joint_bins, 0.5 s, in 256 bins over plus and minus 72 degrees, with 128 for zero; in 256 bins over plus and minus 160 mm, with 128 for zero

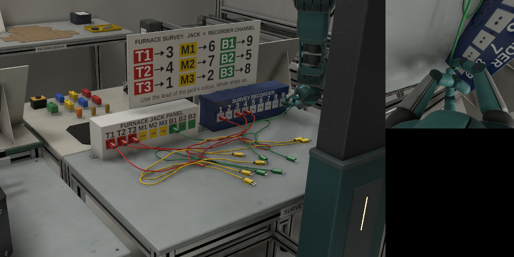R joints 53 32 60 3 -90 -54, 473 -377 55, 69 1 -72, 72 1 69, 22, tips 0 29 107, 13 7 153, -12 7 152. Torso joints 783. Base. Camera -836 1017 730, 76 -53 -39, -56 -82 3

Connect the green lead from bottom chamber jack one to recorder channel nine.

125 135 114 128 135 131 35 128 128 126 128 128 128 127 129 128 128 128 128 128
